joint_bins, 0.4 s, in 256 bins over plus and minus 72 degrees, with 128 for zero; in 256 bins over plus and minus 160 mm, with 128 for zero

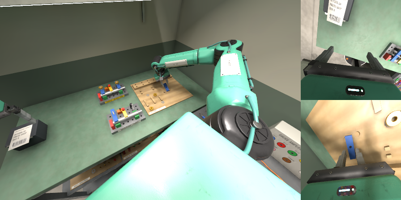R joints 102 67 -122 93 -99 86 56, 532 -558 913, -17 -33 -93, 45 81 -37, 30. L joints 98 48 -87 105 -83 97 -123, 566 238 1093, 0 0 -100, 0 -100 0, 110. Torso joints 655. Base. Head -40 48. Camera 116 -51 1444, 51 -43 -75, -64 -77 0

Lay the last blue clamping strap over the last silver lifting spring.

125 128 128 126 127 125 128 70 128 128 128 128 128 128 128 255 128 128 128 128 128 128
